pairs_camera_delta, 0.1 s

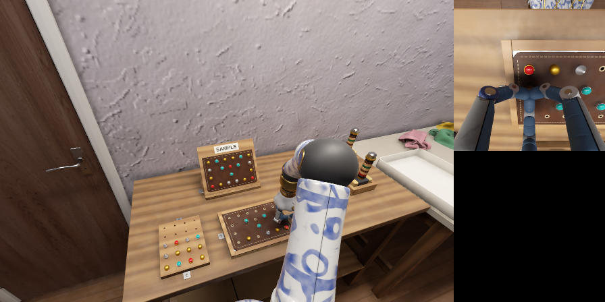R 223 274 821, 0 82 57, -98 -12 18, 0, tips 0 -8 133, 7 4 134, -8 4 133. Base. Camera 729, 0 -82 -57

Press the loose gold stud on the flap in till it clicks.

position x=+0 y=+7 z=+5 grip=-1 thumb thumb_x=+0 thumb_y=+2 thumb_z=-2 index index_x=-3 index_y=-2 index_z=-3 middle middle_x=+3 middle_y=-2 middle_z=-2 | base forward=+0 left=+0 turn_left=+0.0
